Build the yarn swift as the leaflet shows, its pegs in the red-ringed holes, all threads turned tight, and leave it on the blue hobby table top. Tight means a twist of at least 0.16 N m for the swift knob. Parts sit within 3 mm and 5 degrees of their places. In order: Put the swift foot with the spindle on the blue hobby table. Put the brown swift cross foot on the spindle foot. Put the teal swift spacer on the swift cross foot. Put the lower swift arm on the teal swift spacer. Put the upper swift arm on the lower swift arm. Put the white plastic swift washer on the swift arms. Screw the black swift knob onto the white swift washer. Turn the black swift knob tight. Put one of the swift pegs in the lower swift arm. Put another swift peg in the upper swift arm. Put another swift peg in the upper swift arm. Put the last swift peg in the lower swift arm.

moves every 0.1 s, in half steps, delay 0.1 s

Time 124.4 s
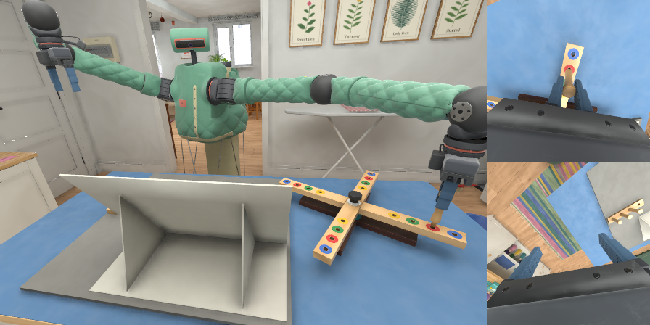C524 R348517455500600500587500450110e278481557 L613581359500600500437500423020e583530480

L500520496
L500520498
L500520498
L502514498
hold
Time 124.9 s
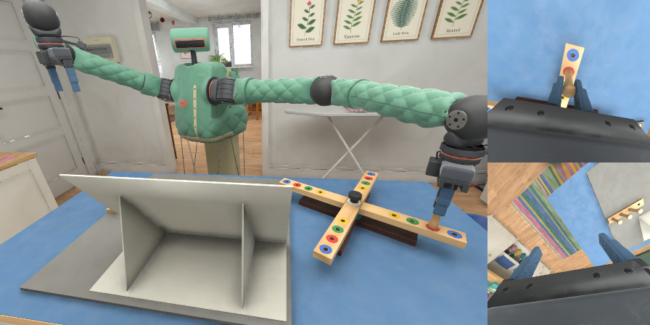C524 R348517455500600500587500450110e278481557 L613586359500600499437500423020e583531480

hold
hold
L502504496500500500522
hold
hold
L500504498
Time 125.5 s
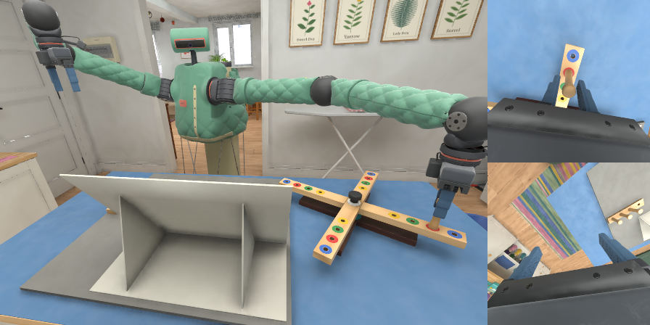C524 R348517455500600500587500450110e278481557 L613586359500600499437500423042e583531480

hold
hold
L502490498
L502466498
L502444498e500478500
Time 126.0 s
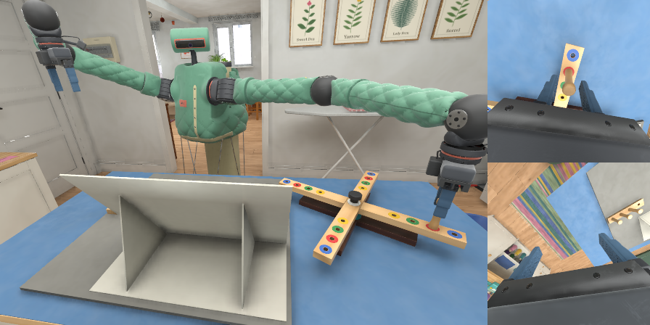C524 R348517455500600500587500450110e279481557 L613584359500600499437500423042e583531480

L500434496
L490440499
L474462504500498500500
L449482508
L421492514502496500500
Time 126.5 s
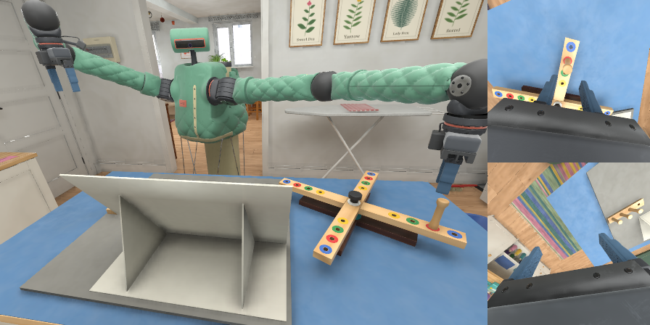C524 R347517455500600500587500450110e278481557 L608569360500600499438499422042e584527481

L402498521
L392500522500496502500
L388502522500496502500
L388504522502496502500
L390506522502496502500
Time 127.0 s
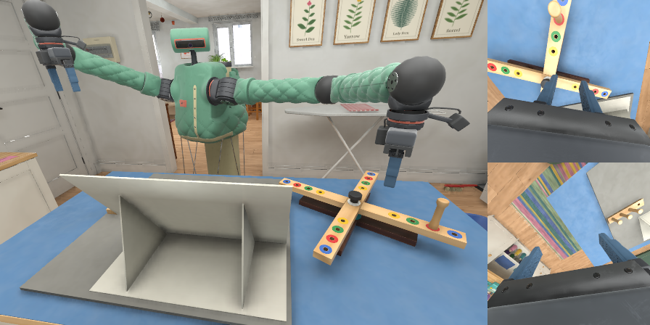C524 R347517456500600500587500450110e279481557 L581567366501600499440499420042e590531489

L390508520502496502500
L386508521502496502500
L388508522502496502500
L390508522e492490493
L390510522502496502500e489484489
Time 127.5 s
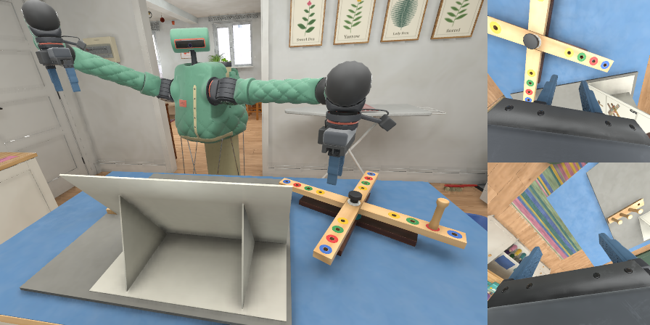C524 R348517455500600500587500450110e279481557 L549568373501600499443500418042e591532489

L388508522
L390510522500496500500
L390510522500496500500
L390510522502496502500
L390510522502496502500
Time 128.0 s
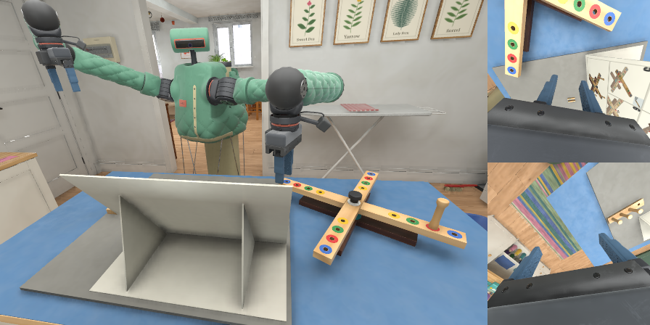C524 R347517455500600500587500450110e279481557 L518570379501600500447500415042e586528484

L390512522500496502500e470472470
L390510522500496502500e466468467
L392508522500496502500
L394510522502496500500
L394512522502496500500
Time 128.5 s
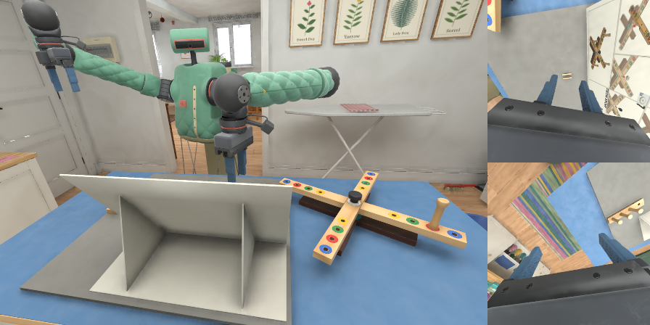C524 R347517455500600500587500450110e279481557 L491572385500600499450500414042e579523477

L390512522500496502500
L388512524500496502500e445472456
L392510524e443468458
L390512526500496500500e435468455
L394514524e431476455
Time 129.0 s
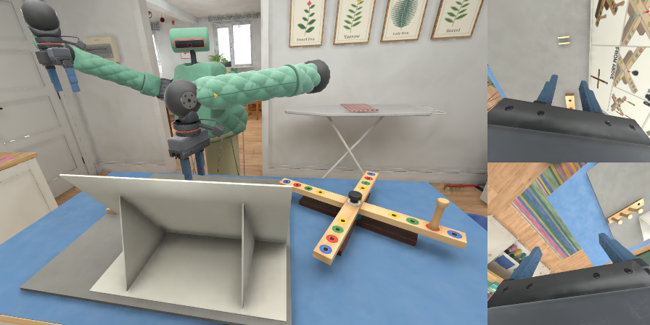C524 R347517455500600500587500450110e279481557 L461574392500600500453500412042e566516466

L394512522502496502500e427480454
L392514524502496502500e425478456
L392516524500496502500e421478458
L394516524500496502500e417480460
L396520524500496500500e411484459
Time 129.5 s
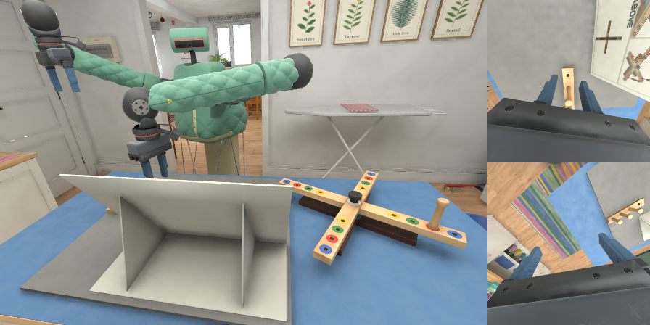C524 R347517455500600500587500450110e279481556 L429579399500600500456500410042e542510452

L416520518e426490468
L441522514500498502500e446494478
L469518510
L490508505
hold
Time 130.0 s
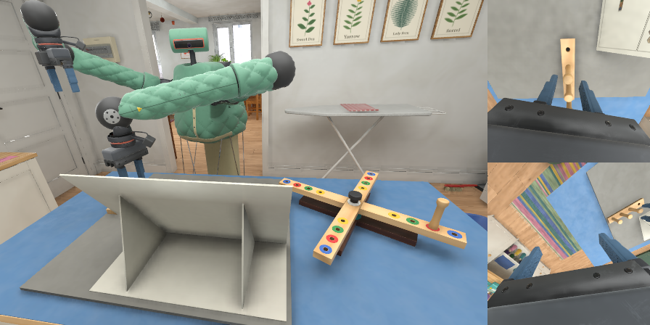C524 R347517455500600500587500450110e279480556 L414583402500600500458500409042e531509447

hold
hold
hold
L502500500
L504496502
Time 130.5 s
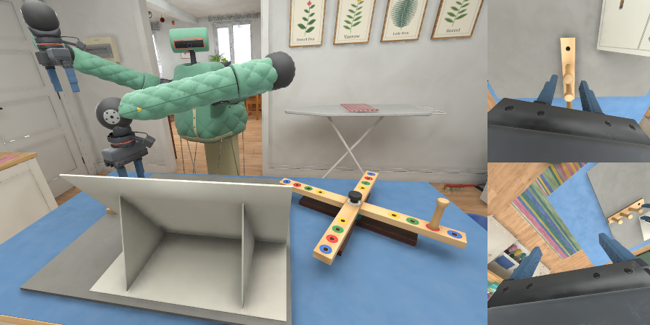C524 R347517455500600500587500450110e279481556 L414583402500600500458500409042e531509447

hold
hold
hold
L502516500
L500532500498500500500
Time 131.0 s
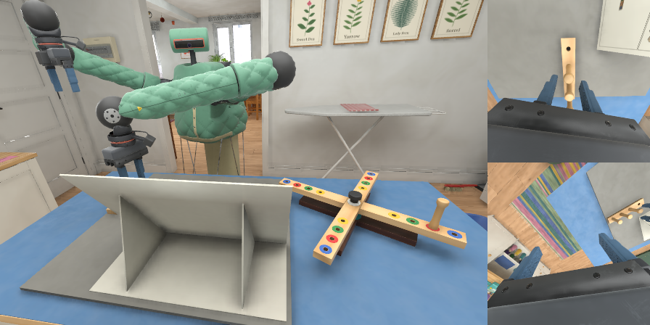C524 R347517455500600500587500450110e279481556 L414583402500600500458500409042e531509447

L502544502
L502546502
L504538500
L502526500e486500495
hold
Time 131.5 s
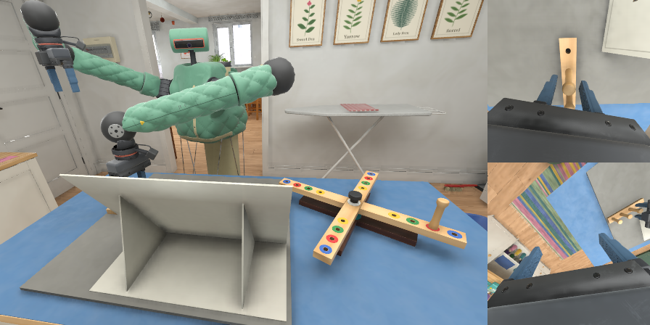C524 R347517455500600500587500450110e279481556 L414594402500600500458500409042e530514446

hold
L504500500
hold
hold
hold
L502500502500500500460
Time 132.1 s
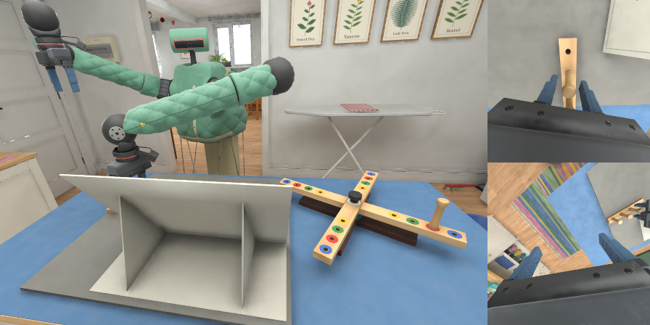C524 R347517455500600500587500450110e279481556 L414594402500600500458500409042e530513446

L502500502500500500460
L502500500500500500460
L502500500500500500469
hold
hold
L504488500
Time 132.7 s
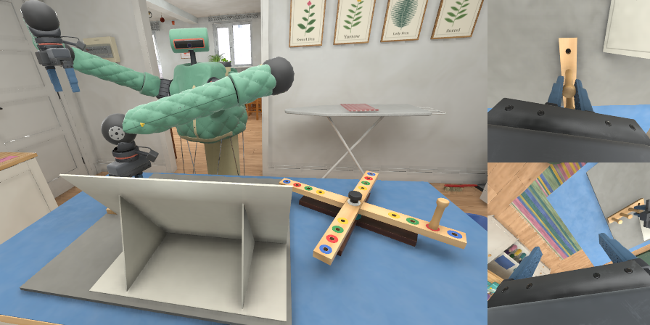C524 R347517455500600500587500450110e279481556 L414594402500600500458500409020e530513446

L504468500
L510460501
L522466502
L546478503
L574484508e552496524
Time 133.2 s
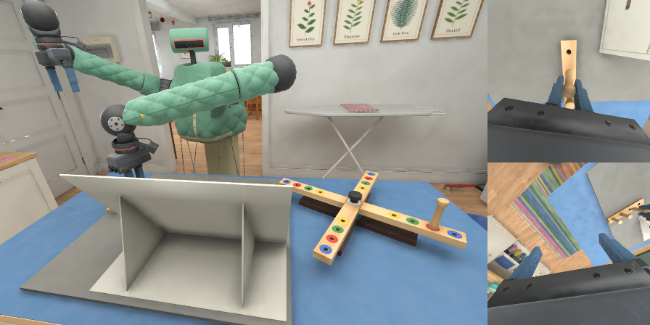C524 R347517455500600500587500450110e279481556 L416587402500600499458500409020e533512447

L597486511e575500536
L607486512e583508542
L611490512e585516547
L607490512e581520548
L610492510e580522552
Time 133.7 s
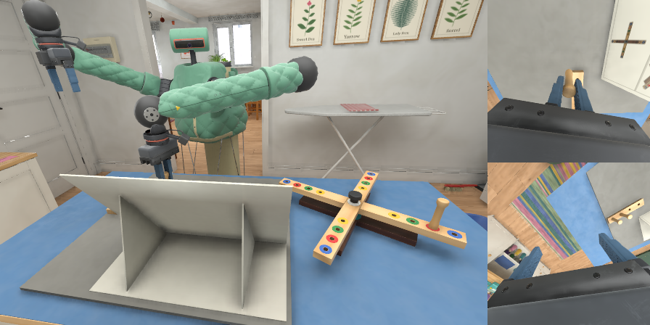C524 R348517455500600500587500450110e279481556 L443583405500600499458499409020e559515461

L611494512e578524556
L611494512
L609494512502498500500
L612494510
L610496510
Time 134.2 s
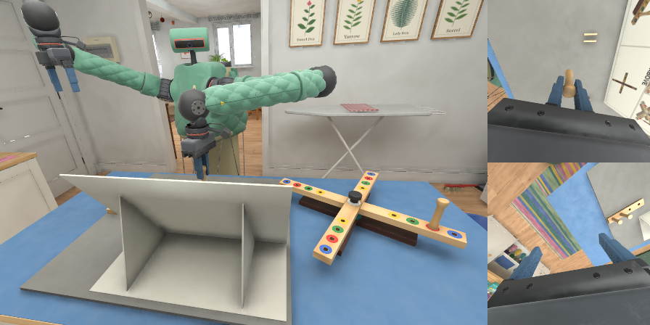C524 R347517455500600500587500450110e279481556 L469581408500600500458500409020e577523474

L612496510
L612496510
L608496510
L612496510
L608498510
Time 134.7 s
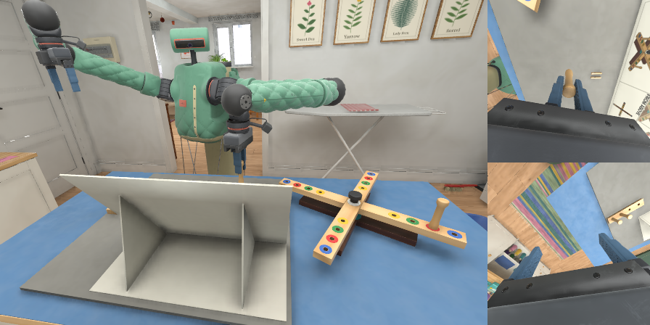C524 R348517455500600500587500450110e279481557 L502579412499600500459500409020e596537497

L610500510e535546565
L610500508e533546563
L610500508e529546562
L606500510e526540560
L610500508e522542558
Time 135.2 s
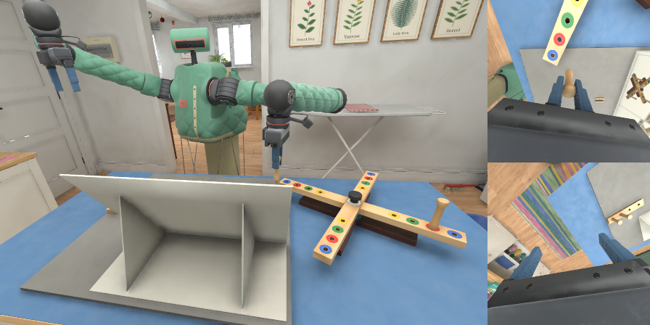C524 R348517456500600500587500450110e279481557 L528578414499600500459500409020e604547511

L608502508
L608502508
L610502508
L608502508e511526543
L608502508e509530541
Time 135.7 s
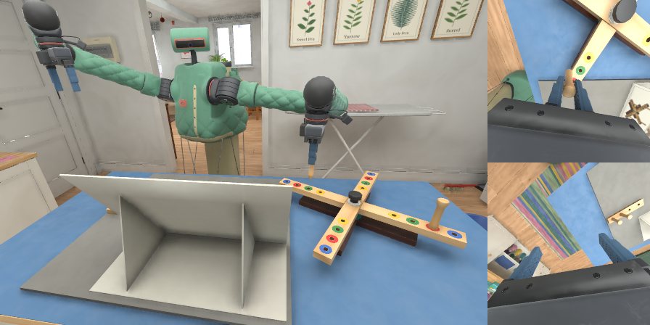C524 R348517456500600500587500450110e279481557 L557577417499600500459500409020e609556526

L608502508e507524537
L610504508e507518537
L608504508500498498500e506514531
L606506508e506512531
L604508508e504510524
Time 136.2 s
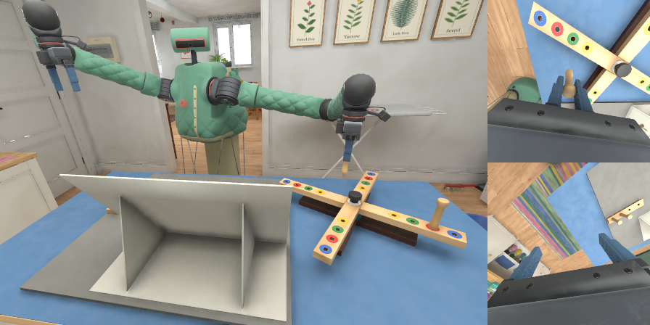C524 R348517456500600500587500450110e279481557 L587577421499600500459500409020e611562536

L590510507e506498525
L564514503e508484523
L536512499e509476519
L514508497e505486512
Le502500506
